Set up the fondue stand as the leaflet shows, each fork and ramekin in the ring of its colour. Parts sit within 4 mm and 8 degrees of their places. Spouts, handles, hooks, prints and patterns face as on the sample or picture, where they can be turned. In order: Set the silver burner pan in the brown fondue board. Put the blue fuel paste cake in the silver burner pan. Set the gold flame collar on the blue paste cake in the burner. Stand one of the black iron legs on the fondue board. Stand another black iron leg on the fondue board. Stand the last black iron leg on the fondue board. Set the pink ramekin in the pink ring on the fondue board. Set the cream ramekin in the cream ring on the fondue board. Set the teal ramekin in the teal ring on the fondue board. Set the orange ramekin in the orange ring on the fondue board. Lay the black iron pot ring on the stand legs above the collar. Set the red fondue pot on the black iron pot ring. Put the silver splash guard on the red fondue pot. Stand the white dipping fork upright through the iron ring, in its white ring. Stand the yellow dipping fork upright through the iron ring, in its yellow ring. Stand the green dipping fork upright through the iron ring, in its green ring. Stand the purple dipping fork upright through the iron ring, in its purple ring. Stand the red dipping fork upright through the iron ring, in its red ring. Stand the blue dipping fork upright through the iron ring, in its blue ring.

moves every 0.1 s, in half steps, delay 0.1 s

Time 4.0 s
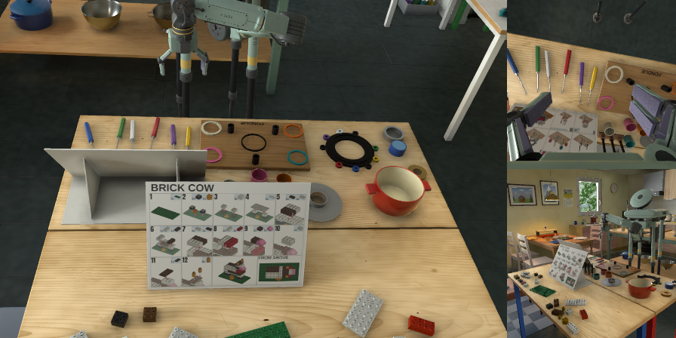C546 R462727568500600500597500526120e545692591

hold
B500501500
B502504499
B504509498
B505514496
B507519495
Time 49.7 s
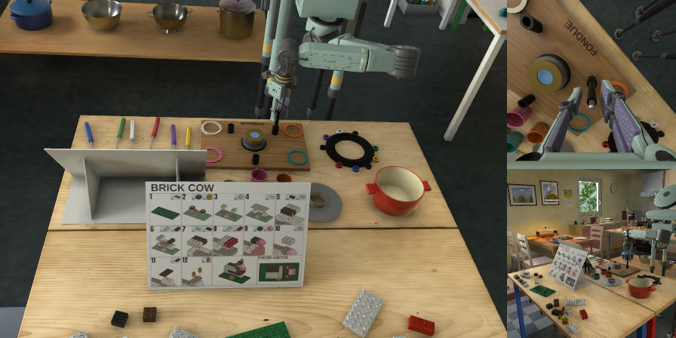C546 R544763570499600500566500575032e635699568

R498430501
R498416494
R491410473
R483420449
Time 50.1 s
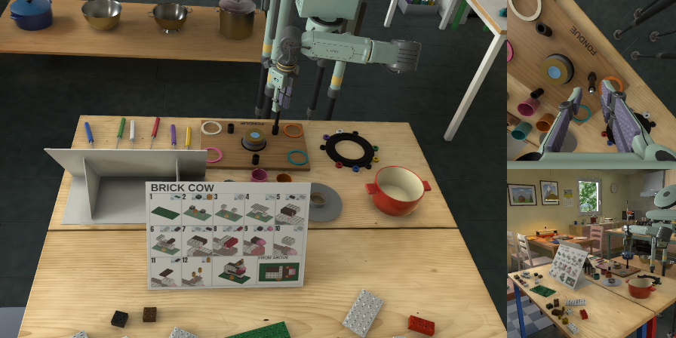C546 R544750569499600500566501575032e635694570

R474444422
R470470402
R467490395
R466498393
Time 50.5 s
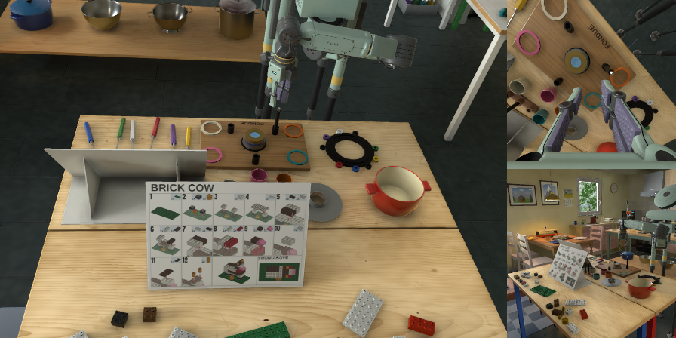C546 R540737555499600500566500575032e628691567

R465500391
R464500389
R464500389
R465500391
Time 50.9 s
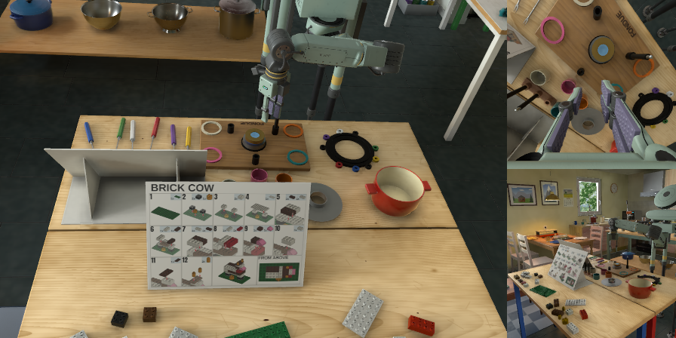C546 R532736530500600501566500575032e614693558

R466500393
R465502391
R465502391
R464502394
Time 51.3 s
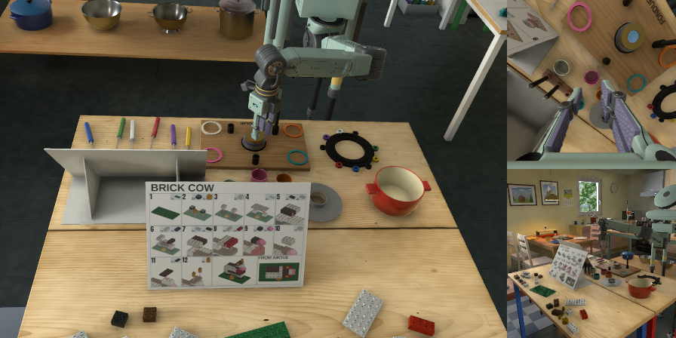C546 R525736511500600501566499575032e602695554

R463506390
R467516395
R473538414
R479558433
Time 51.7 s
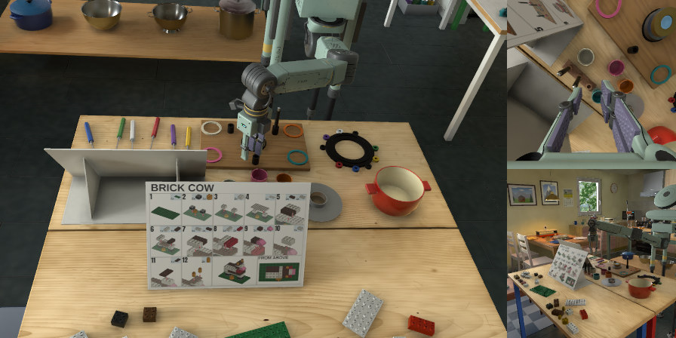C546 R518737489499600501566499575032e580698550

R487568458
R493562479
R500538494
R501512497
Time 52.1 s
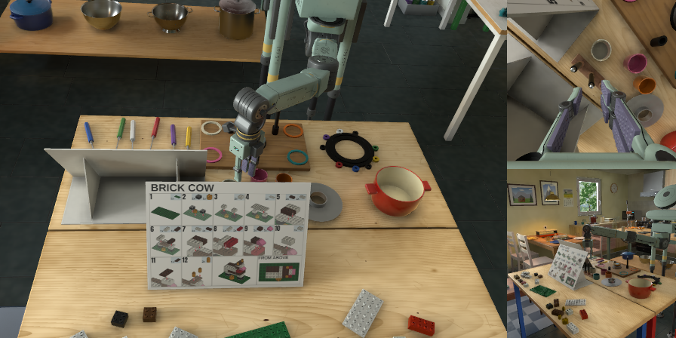C546 R515749480499600501566500575032e570705549

hold
hold
R500518500
R501532502
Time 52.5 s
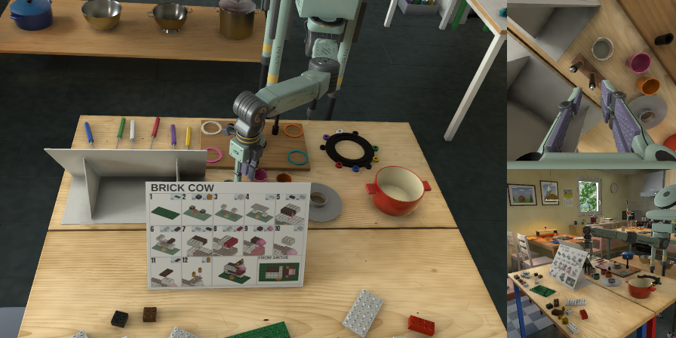C546 R515750480500600500566500575032e571706549

R501542502
R501542502
R500542500
R500542500
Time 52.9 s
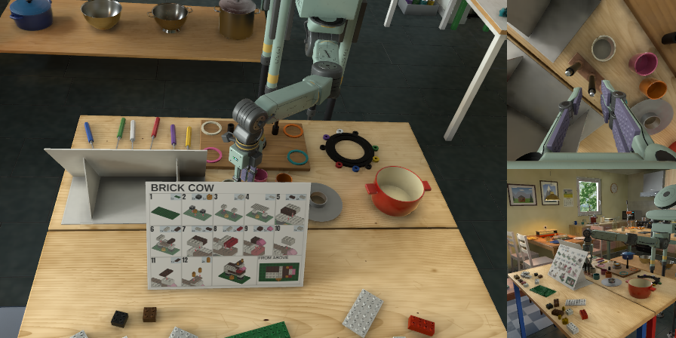C546 R515758480500600500566500575032e574709548

R500536500
R500528500
R500516500
hold
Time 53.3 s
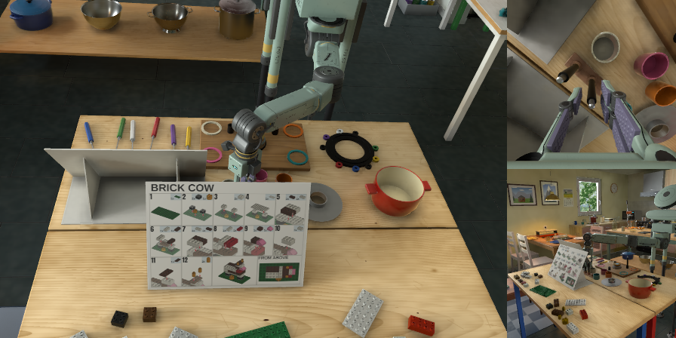C546 R515766480500600500566500575032e576713547

hold
hold
R500500500500500500468
hold
hold
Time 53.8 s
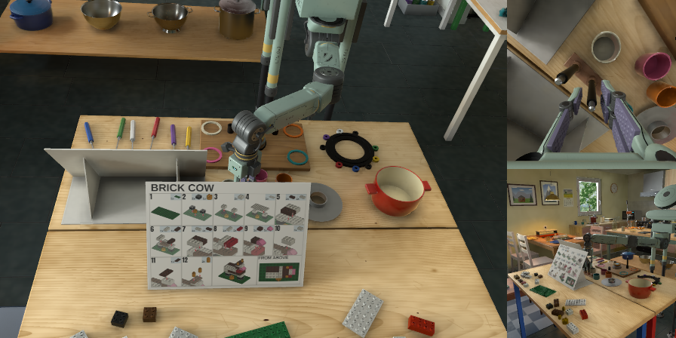C546 R515766480500600500566500575029e576713547

hold
hold
hold
hold
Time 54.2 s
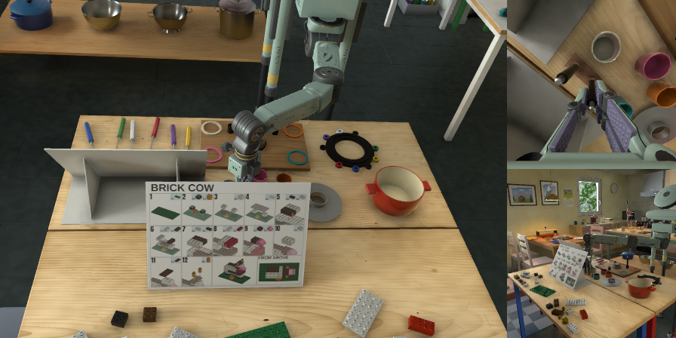C546 R515766480500600500566500575012e576713547

hold
R500490500
R500476500
R502456504
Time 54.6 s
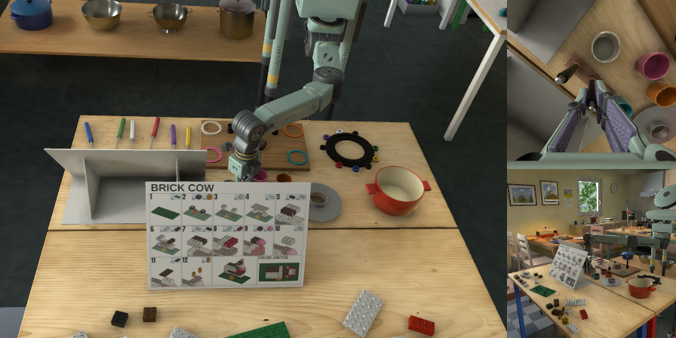C546 R515765480500600500566500575012e576713547

R503440512
R508438534
R514452566
R523468590
